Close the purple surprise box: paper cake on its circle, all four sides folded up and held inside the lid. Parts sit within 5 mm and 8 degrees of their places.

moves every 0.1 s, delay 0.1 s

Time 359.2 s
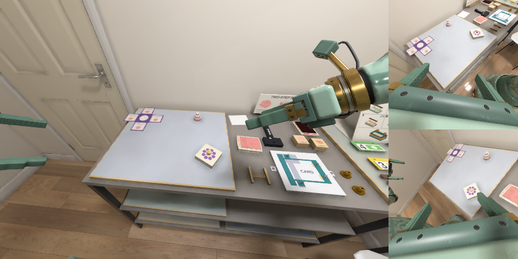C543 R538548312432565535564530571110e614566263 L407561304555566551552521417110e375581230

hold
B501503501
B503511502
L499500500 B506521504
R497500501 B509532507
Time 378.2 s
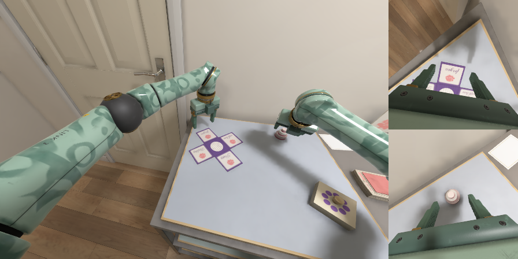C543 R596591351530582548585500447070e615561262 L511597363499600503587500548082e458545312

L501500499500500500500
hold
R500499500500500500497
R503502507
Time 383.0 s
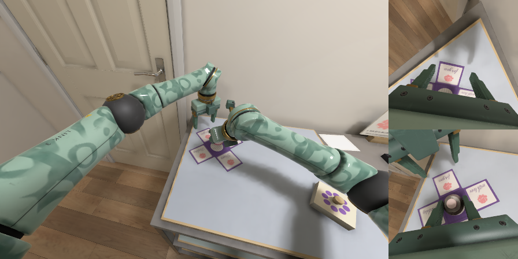C543 R523595343483582555596500529045e593568276 L512597363499600503587499549082e459545312

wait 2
R500507499
R500515499
R500515499
R500511499500500501500
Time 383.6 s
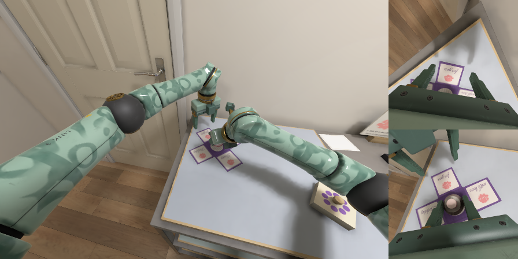C543 R523599343483582555596500529045e593569276 L512597363499600503587499549082e459545312

R500508499
R500506500
hold
R500500499500500500513
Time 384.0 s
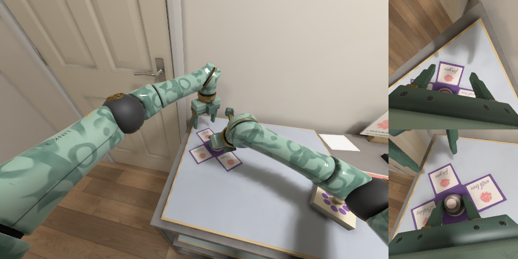C543 R523603343483582555596501529045e593572274 L512597363499600503587499549082e459545312

R500499499
hold
hold
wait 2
R501495494506496502500
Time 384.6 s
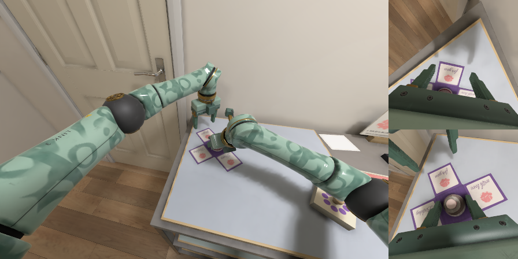C543 R523603343483582555596501529058e593572274 L512597363499600503587499549082e459545312

R503491488513492505500 L500500500
R507492485516490507500
R508495486515490507500
R507497487514490506500
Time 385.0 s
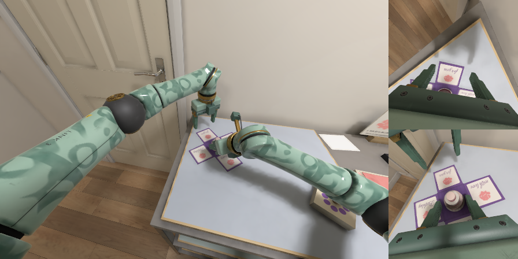C543 R525600338470569566592501540058e604577264 L512598363499600503587499549082e459545312

R507497488513492505500
R504498492508495503500
R501499496503498501500
hold
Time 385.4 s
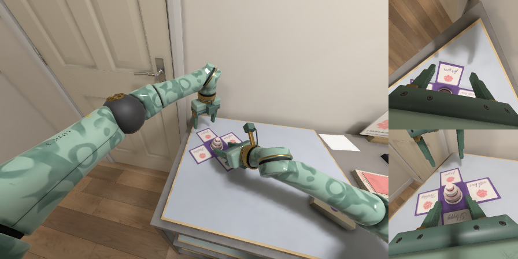C543 R528600334460558572587500549058e610579256 L512598363499600503587499549082e459545312

R500500500
hold
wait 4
L500498499
hold
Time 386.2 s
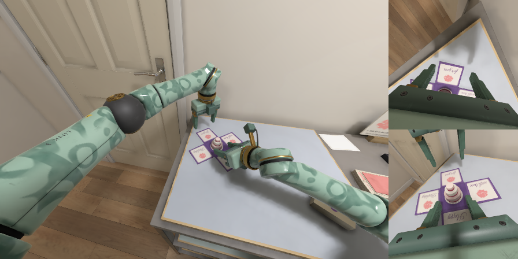C543 R528600334460557572587500549058e610579256 L512597363499600503587499549082e459545312

hold
hold
R499504501501500500496 L500507497
R499508502 L500515495500501500500
R499508502500500500496 L500520495500501501500
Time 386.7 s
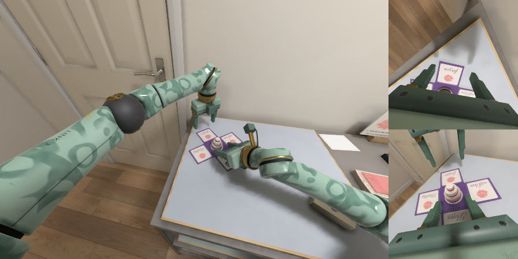C543 R528601335460557572587499549054e610580256 L512600362499600503587499549082e458547312

R499506500 L500519496
R500503499500500500496 L500516496
L500511498
R500499500501501500496 L500506499
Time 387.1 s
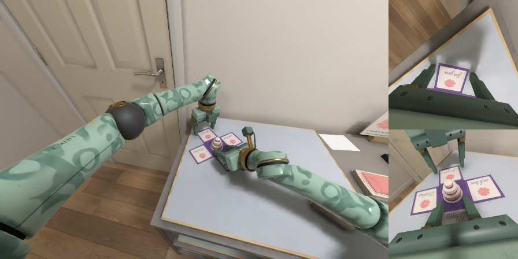C543 R527603335460557572587500549046e609581255 L512607361498600503588500548082e458551311

hold
R499500500500500500500
hold
L500503499500500500496
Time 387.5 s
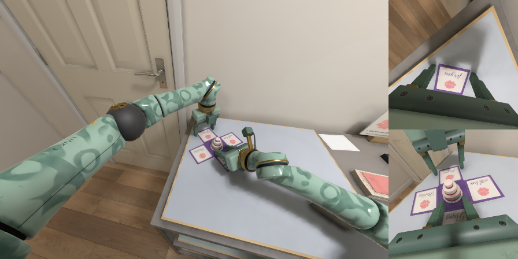C543 R527603335460557572588499548042e609582255 L512607361498600503588500548082e458551312

hold
L500503500500500500496
hold
L500503500500500500496
